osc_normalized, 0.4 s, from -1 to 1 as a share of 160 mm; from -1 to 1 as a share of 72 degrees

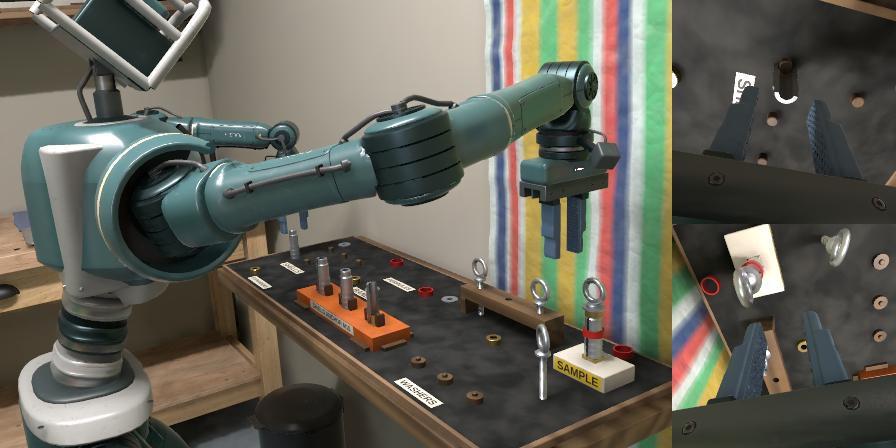R 509 -400 202, -1 0 -100, -100 1 1, 30. L 456 357 91, 1 0 -100, 100 0 1, 40. Base. Camera -151 -1025 484, 44 86 -25, 88 -48 -8

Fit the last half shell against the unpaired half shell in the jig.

[0.000, 0.000, 0.000, 0.000, 0.000, 0.000, 0.46, 0.001, -0.001, -0.115, 0.000, 0.000, 0.000, 0.28, 0.000, 0.000, 0.000]
